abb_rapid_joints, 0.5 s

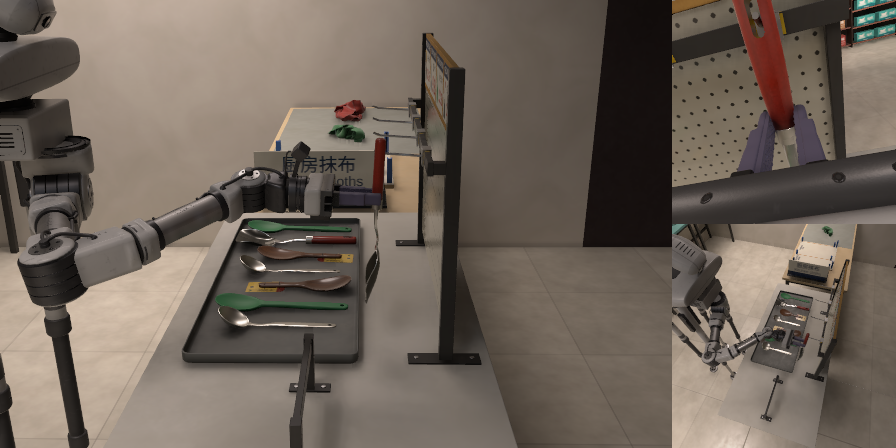R joints 76 86 -81 122 15 -47 -106, 856 -117 283, 100 -1 -5, -1 -100 0, 20. Torso joints 620. Base. Camera 841 -1394 686, -4 94 -34, 100 4 -1
MoveAbsJ [76.5,86.3,-80.9,121.7,14.8,-47.2,-106.3], vmax, fine, tool0;
g_MoveTo 19.9;
Set_torso [620.2];
Set_base [0.0,0.0,0.0];

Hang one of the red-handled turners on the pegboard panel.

MoveAbsJ [71.5,82.3,-81.7,114.9,7.3,-44.0,-105.4], vmax, fine, tool0;
g_MoveTo 0.0;
Set_base [0.0,0.1,0.0];
